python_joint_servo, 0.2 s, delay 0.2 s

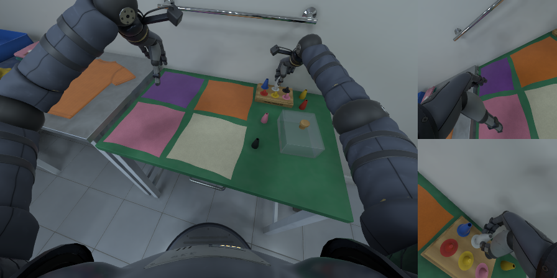R joints 75 26 -52 37 48 -61 16, 782 -347 835, 0 0 -100, 99 -16 0, 16, tips 15 31 124, 24 61 125, 6 61 125, -10 43 56, -22 42 51. L joints 83 34 -58 99 55 -98 52, 600 146 994, 0 0 -100, -100 0 0, 96, tips 15 12 123, 21 -106 124, 4 -106 125, -13 -107 122, -28 -104 102. Torso joints 568. Base. Head -1 54. Camera 123 -1 1270, 59 -1 -81, -2 -100 0
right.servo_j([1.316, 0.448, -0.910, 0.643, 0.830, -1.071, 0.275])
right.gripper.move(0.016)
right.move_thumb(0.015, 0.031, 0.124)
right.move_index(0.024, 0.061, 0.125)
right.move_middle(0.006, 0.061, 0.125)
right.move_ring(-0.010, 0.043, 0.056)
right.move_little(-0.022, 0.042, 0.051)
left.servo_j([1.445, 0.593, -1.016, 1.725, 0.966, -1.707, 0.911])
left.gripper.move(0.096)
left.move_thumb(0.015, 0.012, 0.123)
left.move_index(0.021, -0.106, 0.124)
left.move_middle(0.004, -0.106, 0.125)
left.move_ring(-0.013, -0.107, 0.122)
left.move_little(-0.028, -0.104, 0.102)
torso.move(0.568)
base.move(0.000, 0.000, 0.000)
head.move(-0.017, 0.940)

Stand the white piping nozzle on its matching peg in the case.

right.servo_j([1.303, 0.444, -0.908, 0.633, 0.827, -1.053, 0.272])
right.gripper.move(0.000)
right.move_thumb(0.016, 0.042, 0.121)
right.move_index(0.023, 0.055, 0.123)
right.move_middle(0.006, 0.056, 0.122)
